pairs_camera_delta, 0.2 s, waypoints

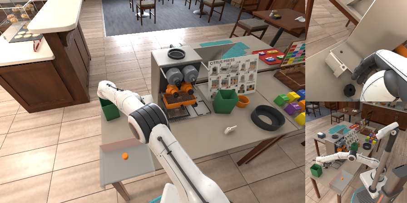R -134 56 1010, 0 68 73, 89 -33 31, 50, tips 21 31 176, 33 103 178, 9 102 178, -14 57 94, -30 55 85. Base. Camera 827, 0 -67 -74

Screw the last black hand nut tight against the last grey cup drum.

position x=-1 y=+11 z=+12 rotation rx=+0.2 ry=-0.1 rz=+0.1 grip=-7 thumb thumb_x=+0 thumb_y=+3 thumb_z=+0 index index_x=+0 index_y=-3 index_z=+0 middle middle_x=+0 middle_y=-5 middle_z=+0 ring ring_x=+0 ring_y=+0 ring_z=+0 little little_x=+0 little_y=+1 little_z=-1 | base forward=+0 left=+0 turn_left=+0.0
